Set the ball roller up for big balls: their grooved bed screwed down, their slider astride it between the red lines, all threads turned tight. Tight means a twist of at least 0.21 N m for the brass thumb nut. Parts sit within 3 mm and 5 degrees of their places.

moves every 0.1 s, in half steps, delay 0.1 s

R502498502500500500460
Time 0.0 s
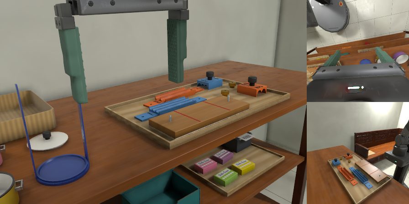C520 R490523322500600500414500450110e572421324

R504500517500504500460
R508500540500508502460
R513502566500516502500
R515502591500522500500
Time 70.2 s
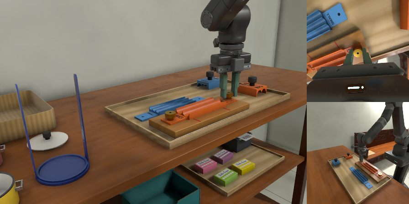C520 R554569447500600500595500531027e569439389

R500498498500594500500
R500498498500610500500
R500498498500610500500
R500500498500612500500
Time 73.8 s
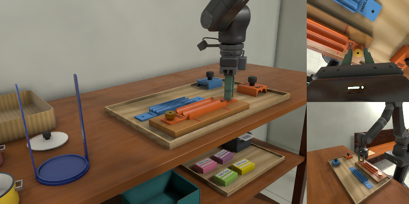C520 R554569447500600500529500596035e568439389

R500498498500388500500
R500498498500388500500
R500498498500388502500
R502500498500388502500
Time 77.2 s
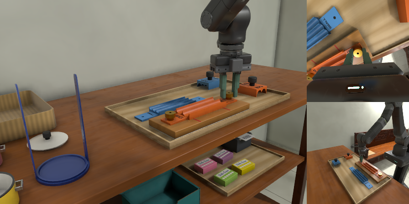C520 R554569447500600500600500507027e569440389

R500498498500610500500
R500498498500612500500
R500498498500612500500
R500498498500612500500
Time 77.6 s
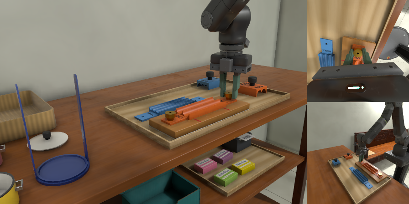C520 R554569447500600500573500431027e569440389

R500498498500612500500
R500498498500612500500
R500498498500612500500
R500498498500612500500
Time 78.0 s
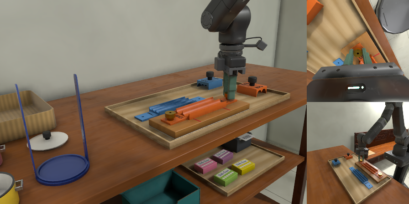C520 R554569447500600500498500400027e569439389

R500498498500612502500
R500498498500612502500
R500498498498612502500
R500498498498612502500
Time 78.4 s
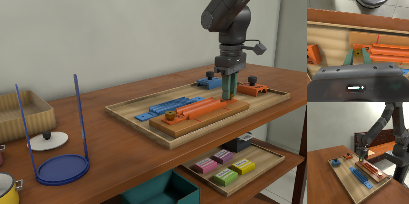C520 R554569447500600501424500435027e569439389

R500498498500612500500
R500498500500610500500
R500498500500610500500
R500498500500612500500
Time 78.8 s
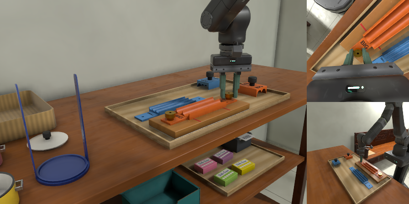C520 R554569447500600500401500512027e568440389

R500498500500612500500
R500498498500612500500
R500498498500612500500
R502498498500612500500
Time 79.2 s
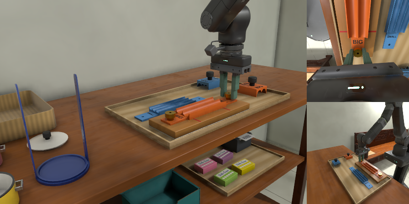C520 R554569447500600500443500582027e568440389

R502498498500612500500
R502498498500612500500
R502498498500612500500
R500498498500612500500
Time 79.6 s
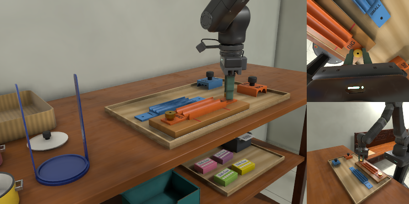C520 R554569447500600500523500597027e568440389

R500498498500604500510
R500498498500564500508
R500498498500522500500
R500498498500504500500
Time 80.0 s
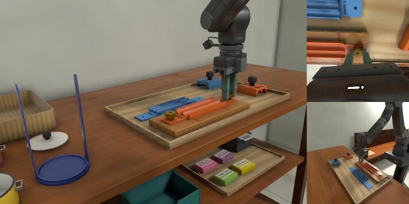C520 R554569447500600500574500567030e568440389

R500498498500494502500
R502498498500454500500
R502498498500412500500
R500500498500394500500
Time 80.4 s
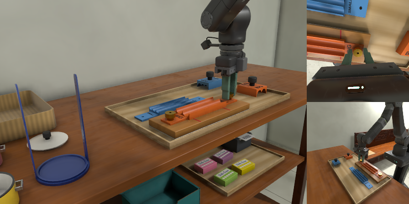C520 R554569447500600500557500582035e569440389

R500500500500392500500
R500498498500390500500
R500498498500390500500
R500498498502390500500
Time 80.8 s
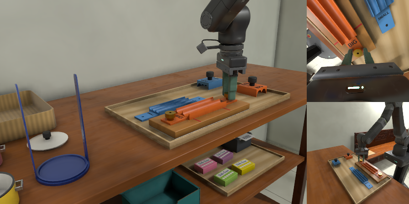C520 R554569447500600500479500598035e568440389

R500498498502390500500
R500498498500390500500
R502500498500390500500
R502500498500390500500
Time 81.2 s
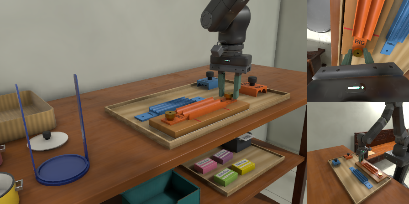C520 R554569447500600500414500551035e568439389

R500498498500390500500
R500498500500390500500
R500498500500390500500
R500498498500390500500
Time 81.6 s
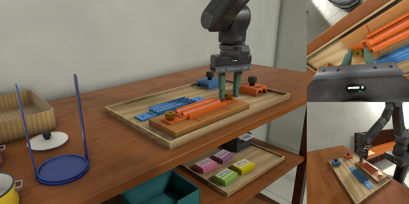C520 R554569447499600500404499471035e569440389

R500498498502390500500
R502500498502390500500
R502500498500398498465
R500498498500436498500
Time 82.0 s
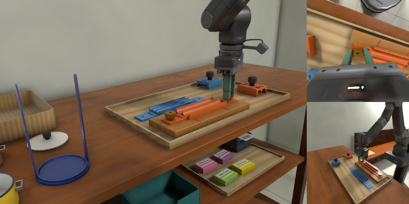C520 R554569447499600500456500410035e569439389

R500498498500476500500
hold
hold
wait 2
R500500498500544500500
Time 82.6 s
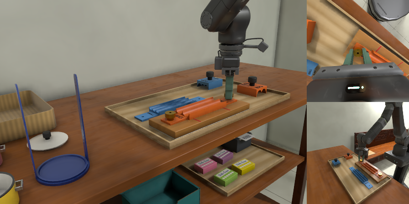C520 R554569447500600500474500403027e568440389

R500500498500588500500
R500500498500606500500
R500500498500606500500
R500500498500606500500
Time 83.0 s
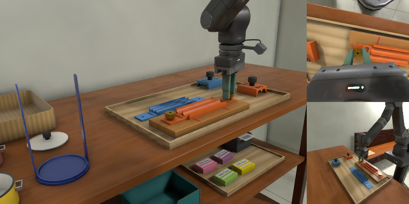C520 R554569447500600500429500429026e568440389

R500500498500606502500
R500500498500606502500
R500500498500606500500
R500500498500608500500
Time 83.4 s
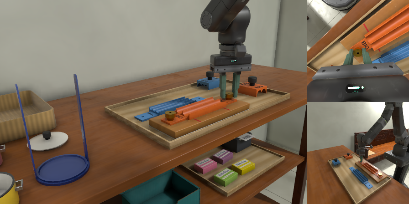C520 R554569447500600500400500501026e568440389

R500498498500608502500
R500498498500606502500
R500498498500608500500
R500498498500610500500
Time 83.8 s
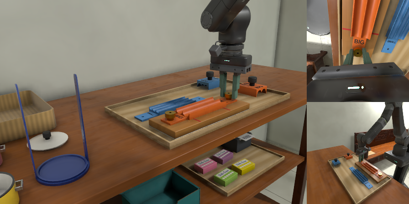C520 R554569447500600500430500571028e569440389

R500500498500608500500
R502500498500608500500
R502500498500602500500
R500498498500564500500
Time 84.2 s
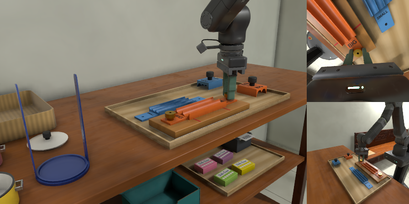C520 R554569447500600500503500600028e568440389

hold
R500498498500506500500
hold
R500498498500502500511
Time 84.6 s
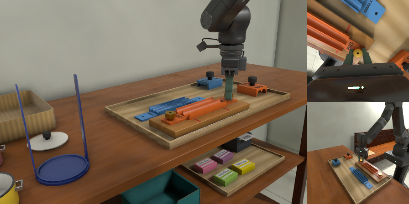C520 R554569447500600500530500595027e568440389

hold
hold
hold
hold
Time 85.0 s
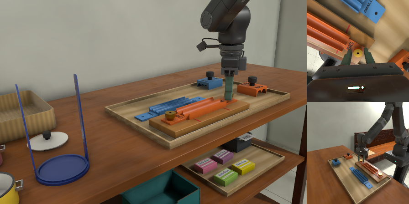C520 R554569447500600500531500595038e568440389

hold
R502476500
R507454505500502500500
R525444526500510500500
R544450549500520500508
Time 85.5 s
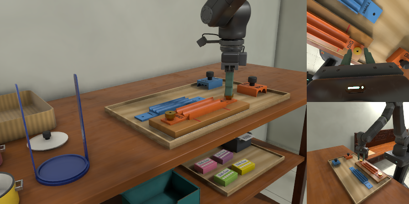C520 R555564448500600500531500595038e570437387

R559466565500532500500
R566482572500540500500
R568492576500542500500
R568496576502542500500
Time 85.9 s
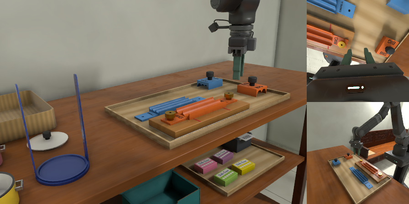C520 R566557461500600500551501586038e577438391

R566498574502542500500
R563498570500540498500
R551498556500530498500
R535500537500518500500
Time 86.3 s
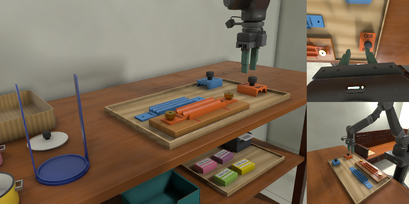C520 R580556477500600500575501566046e583445402

R518498517502508500500
R505498505
hold
R498500498500500500500
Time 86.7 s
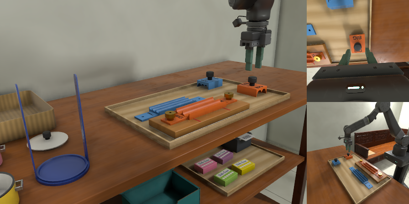C520 R585557483500600500581500559046e586447405

hold
R500510498
R500524498
R500534498
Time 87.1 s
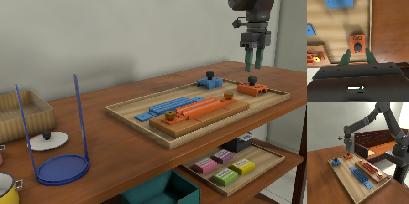C520 R585558483499600500581500559046e585448406

R499536496
R499530496
R498522498500500500460
R500510498500500500460
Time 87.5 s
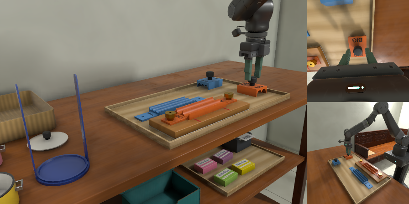C520 R585566483500600500581501559046e585451408

R500502498500500500460
hold
R500498498502500500468
hold
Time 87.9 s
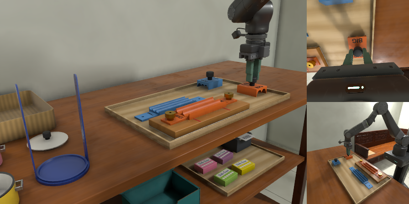C520 R585567483499600500581501559028e585452409

hold
hold
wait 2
R497474495500496498500
R491446491500490498500
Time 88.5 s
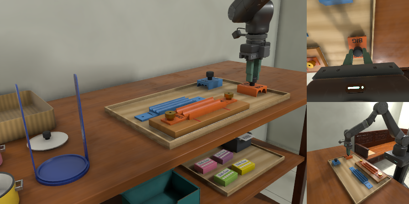C520 R585567483499600500581501559028e585452409

R470432471500474500500
R449434448500456500500
R431452431500442500500
R424474424500436500500
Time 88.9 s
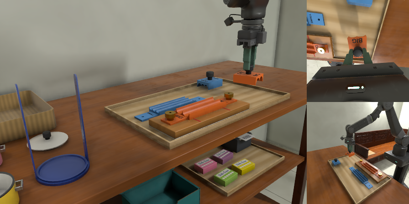C520 R577553475500600501564500577028e583443400

R420490422500434500500
R418496422500432500500
R419498420498434500500
R421498420498434502500
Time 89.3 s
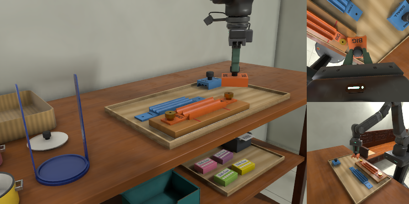C520 R560551459500600501518499598028e576436388

R420498422500434502500
R420498422500434500500
R420498422500436500500
R426498425500440502500
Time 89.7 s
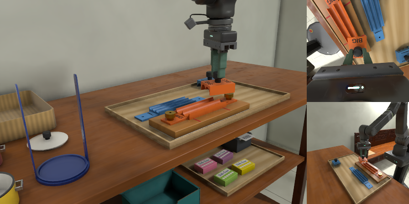C520 R542551442500600500469500595028e570432378

R440498439500454502500
R458498458500470500500
R479498479498486500500
R495498491
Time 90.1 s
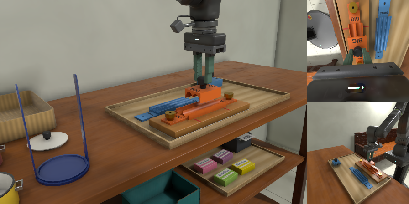C520 R530551430500600501441500581028e565431370

hold
hold
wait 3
R502500500
hold
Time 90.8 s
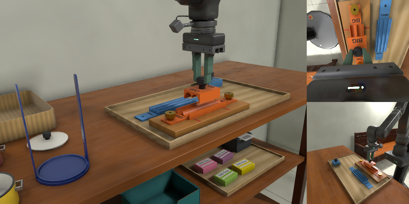C520 R530551430500600500441500581028e565431370

hold
hold
R502508498502498500500
R502518498
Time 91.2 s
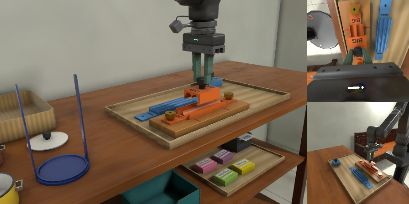C520 R530552430500600500441500581028e565431370

R500520498
R500518498
R500516498
R502514498
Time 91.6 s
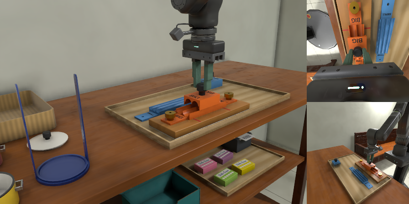C520 R530556430500600500441500580028e563432372

R502510498
R502508500
hold
R500500498
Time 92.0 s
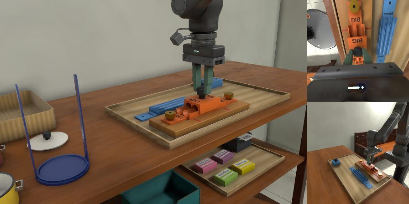C520 R530559430500600500441500580028e562433373

hold
hold
R502500500500500500518
hold
hold
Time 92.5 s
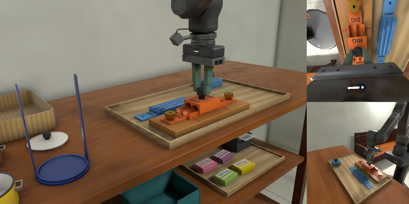C520 R530559430500600500441500580028e561433373

hold
hold
hold
hold
hold
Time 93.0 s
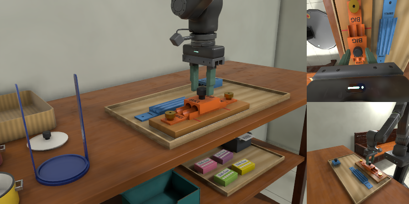C520 R530559430500600500441500580046e561434373

R500476498
R500450498
R502426498
R502416498
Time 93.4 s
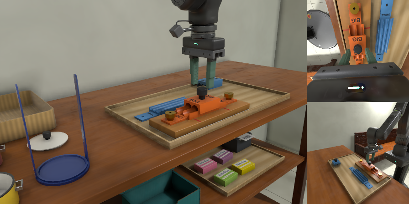C520 R530552430500600500441500580046e564432371

R502426498
R502446498
R502472498
hold
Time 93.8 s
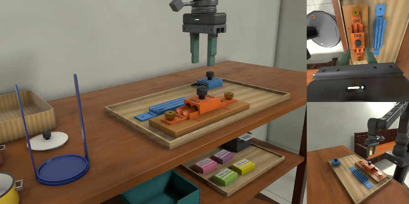C520 R530538430500600500441500580046e570427365

hold
hold
hold
hold
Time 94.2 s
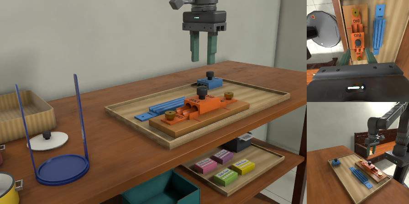C520 R530538430500600500441500580046e570427364

hold
hold
hold
hold
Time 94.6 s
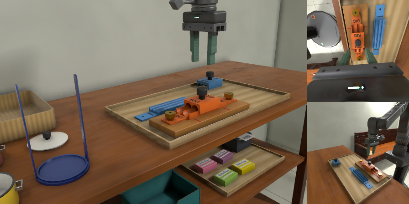C520 R530538430500600500441500580046e570427364

done
